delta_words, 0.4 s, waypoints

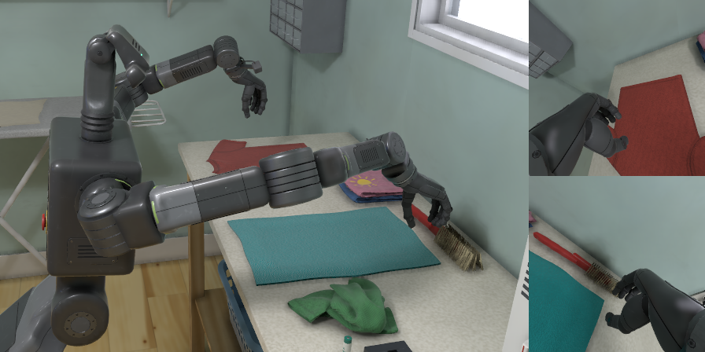R 379 663 1288, 10 99 3, 96 -11 28, 35, tips 15 22 124, 21 71 125, 4 72 125, -12 73 122, -28 75 109. L -13 606 1860, 0 100 0, -66 0 -75, 34, tips 15 -22 124, 21 -71 125, 4 -72 125, -12 -73 122, -27 -75 109. Base. Camera 1638, 1 40 92, 100 -3 0

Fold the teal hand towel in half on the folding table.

R right 6 down 9 away 2 tipleft 1 open 1t500500500i500500500m500500500r500500500l500500500 L right 71 down 3 near 67 cw 7 open 2t500501500i500499500m500500501r500500500l500500500
